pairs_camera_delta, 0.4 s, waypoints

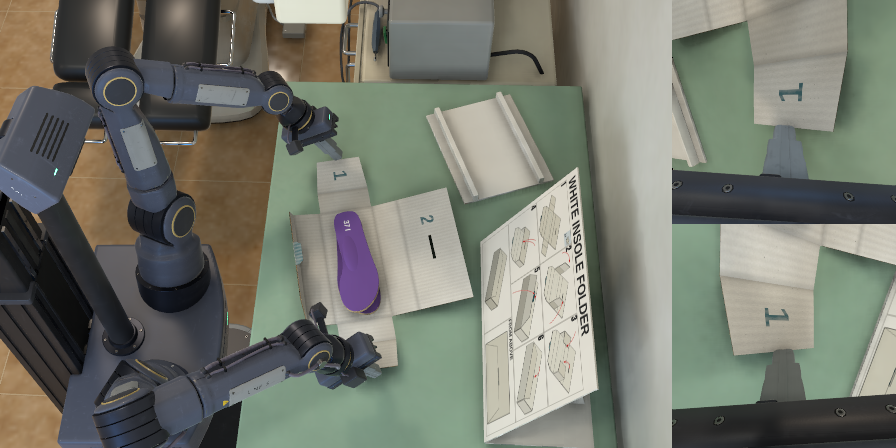R 68 268 1687, 53 30 79, 77 -56 -30, 0. L 0 -151 1964, 56 48 67, -82 24 51, 0. Base. Camera 1602, -5 -54 -84

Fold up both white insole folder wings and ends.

R: position x=+0 y=-9 z=-10 rotation rx=-0.1 ry=-3.7 rz=-5.8 grip=+1 | L: position x=+0 y=-4 z=-12 rotation rx=-0.1 ry=+3.9 rz=+5.7 | base forward=+0 left=+0 turn_left=+0.0
